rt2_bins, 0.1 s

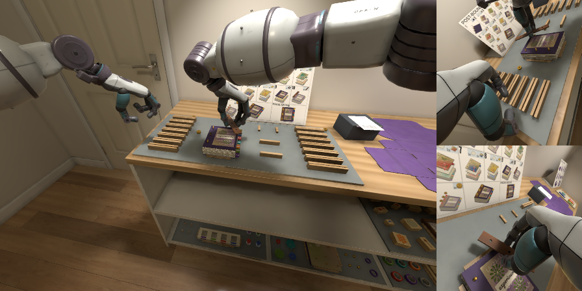R 837 68 94, 1 2 -100, 46 -89 -1, 21, tips 21 38 153, 30 79 154, 6 79 155. L 742 389 121, -1 0 -100, -77 64 0, 16, tips 24 -33 133, 26 -84 135, 8 -55 93. Base. Camera 266 16 412, 78 15 -61, 18 -98 0

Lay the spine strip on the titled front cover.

0 120 140 127 128 128 107 243 128 128 128 128 128 128 128 128 128 128 128 128 128 128 128 220 128 128 128 128 128 128 128 128 128 128 128 128
